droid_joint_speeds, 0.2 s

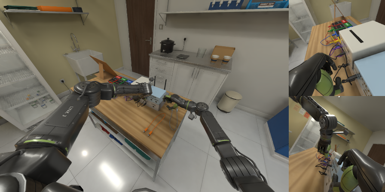R joints 48 11 -31 55 108 -55 -71, 618 17 156, 15 71 -69, 33 62 71, 17, tips 17 24 106, 17 70 108, 6 43 75, -10 41 66, -21 40 59. L joints 87 23 -106 70 52 -78 140, 663 205 123, 37 -15 -92, -27 -96 5, 11, tips 17 -28 106, 18 -65 108, 6 -44 74, -10 -40 66, -22 -39 59. Torso joints 468. Base. Head 16 39. Camera 108 24 628, 75 21 -63, 27 -96 0

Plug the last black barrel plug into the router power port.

[0.00, 0.00, 0.00, 0.01, 0.00, 0.00, 0.00, 0.82, 0.000, 0.000, 0.000, 0.000, 0.000, 0.000, 0.000, 0.000, 0.000, 0.000, 0.000, 0.000, 0.000, 0.000, 0.000, -0.08, -0.36, 0.11, -0.55, 0.11, -0.02, -0.10, 0.88, 0.000, 0.000, 0.000, 0.000, 0.000, 0.000, 0.000, 0.000, 0.000, 0.000, 0.000, 0.000, 0.000, 0.000, 0.000, 0.000, 0.000, 0.000, 0.00, 0.00, 0.00]
